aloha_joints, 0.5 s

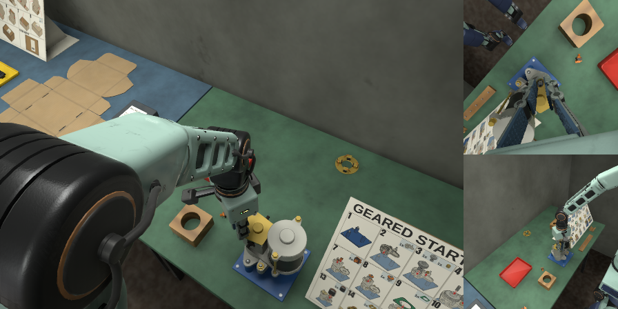R joints 6 16 19 125 -8 40 -133, 398 73 1028, -1 0 -100, 48 88 -1, 17. Torso joints 443. Base. Camera 163 -159 1719, 45 42 -79, 58 -81 -10
[0.106, 0.280, 0.338, 2.185, -0.144, 0.705, -2.314, 0.12, 0.443, 0.000, 0.000, 0.000]

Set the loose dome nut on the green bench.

[-0.079, 0.269, 0.130, 2.181, -0.055, 0.706, -1.237, 0.12, 0.443, 0.000, 0.000, 0.000]
